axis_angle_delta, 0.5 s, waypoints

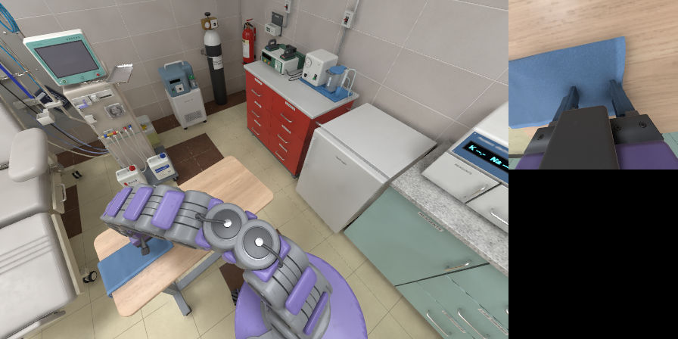R 466 421 868, 1 0 -100, 33 -95 0, 59. Base. Head -22 52. Camera 42 116 1749, 57 -23 -79, -38 -93 0

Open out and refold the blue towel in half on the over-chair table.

position: 1.6 -3.9 0.0; rotation: -0.08 0.74 0.66 0.1; gripper: 6.0
base: 0.0 0.0 0.0
